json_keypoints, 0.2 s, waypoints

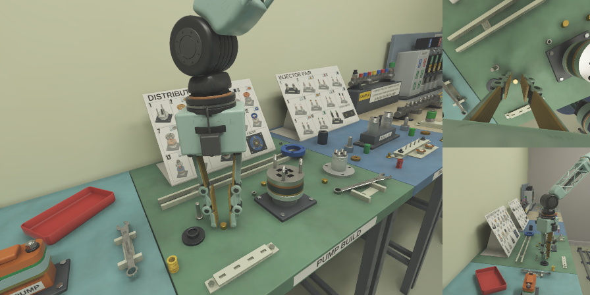R 775 -324 29, 0 0 -100, -100 -5 0, 29. Base. Camera 695 54 344, 17 -91 -37, -99 -15 -9
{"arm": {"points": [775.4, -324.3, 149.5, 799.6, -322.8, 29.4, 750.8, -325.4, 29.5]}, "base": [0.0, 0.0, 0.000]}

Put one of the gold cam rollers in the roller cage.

{"arm": {"points": [775.5, -324.3, 149.6, 791.6, -323.2, 29.5, 758.8, -324.9, 29.6]}, "base": [0.1, 0.1, 0.000]}
